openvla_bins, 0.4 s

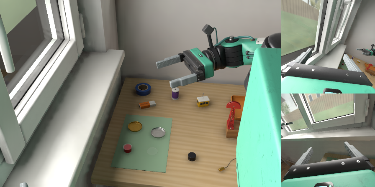R 77 -58 967, -94 31 -12, -27 -51 82, 110. L -232 165 495, -29 -51 81, 95 -25 18, 110. Camera 800, -3 -80 -60

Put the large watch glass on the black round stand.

109 144 153 132 176 110 255 128 128 128 128 128 128 255
